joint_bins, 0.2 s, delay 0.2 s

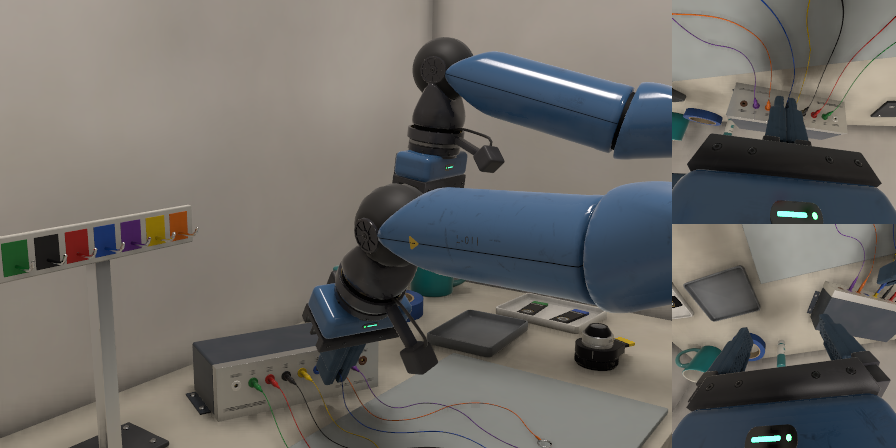R joints -8 25 80 -2 -98 11, 608 -148 960, 13 -2 -99, 6 100 -1, 94. L joints -16 13 73 8 -52 -14, 609 43 857, 51 -25 -82, 44 90 0, 5. Torso joints 781. Camera 158 650 1168, 58 -79 -19, -81 -59 0

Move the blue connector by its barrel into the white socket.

125 125 128 126 139 134 255 138 132 124 135 126 116 0 128
